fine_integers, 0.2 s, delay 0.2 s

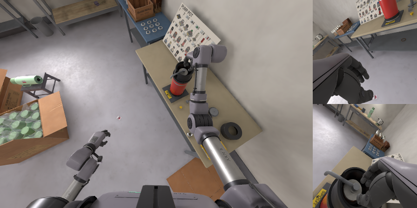R 679 -194 372, 0 0 -100, 91 41 0, 25, tips 15 27 124, 22 67 125, 5 67 125, -11 40 66, -27 38 59. L 231 340 173, 0 0 -100, -99 15 0, 26, tips 15 -26 124, 22 -67 125, 5 -68 125, -11 -40 66, -27 -38 60. Base. Camera 215 1 924, 35 1 -94, 2 -100 0
67878,-19394,37214,17081,26349,27,2540,1501,2681,12414,2225,6692,12541,500,6750,12513,-1132,4026,6588,-2705,3764,5941,23092,34004,17282,-20450,23821,-39,2629,1504,-2621,12435,2230,-6745,12539,500,-6755,12478,-1128,-3977,6597,-2705,-3765,5960,0,0,0

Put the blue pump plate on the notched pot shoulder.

60681,-25253,36194,18354,25500,-13,2585,1501,2628,12426,2225,6792,12541,500,6735,12529,-1132,3926,6599,-2705,3764,6041,23063,33982,17266,-20451,23819,-37,2627,1518,-2679,12436,2254,-6747,12538,500,-6758,12474,-1134,-3976,6606,-2707,-3764,5968,-15,19,2
